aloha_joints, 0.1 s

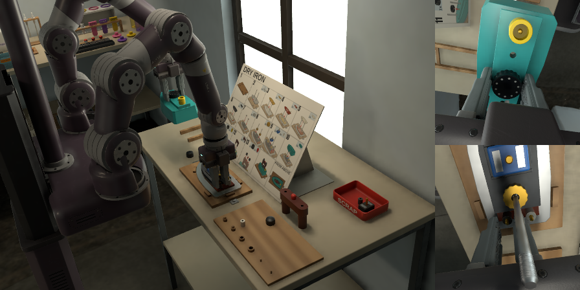R joints -15 18 37 110 0 15 105, 352 -112 874, -1 0 -100, 100 0 -1, 20. L joints 0 -2 23 115 0 44 -90, 359 190 1041, 0 0 -100, -100 0 0, 42. Torso joints 716. Base. Camera -113 -1151 1664, 36 79 -51, 88 -46 -10
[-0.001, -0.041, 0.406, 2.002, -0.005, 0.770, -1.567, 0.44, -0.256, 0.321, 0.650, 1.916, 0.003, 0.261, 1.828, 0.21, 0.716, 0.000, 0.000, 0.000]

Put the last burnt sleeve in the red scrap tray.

[-0.001, -0.043, 0.405, 2.003, -0.004, 0.772, -1.568, 0.33, -0.257, 0.341, 0.663, 1.906, 0.004, 0.234, 1.828, 0.21, 0.716, 0.000, 0.000, 0.000]
